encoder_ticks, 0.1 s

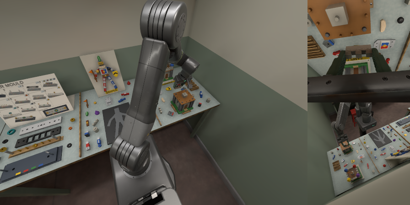R joints 52 41 81 21 46 -61, 402 -447 181, 34 -3 -94, 7 100 0, 53. Torso joints 487. Base. Camera -99 -33 743, 58 -25 -77, -39 -92 0
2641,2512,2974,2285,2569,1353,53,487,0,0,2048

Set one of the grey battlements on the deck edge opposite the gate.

2676,2537,2932,2293,2606,1290,42,487,0,0,2048
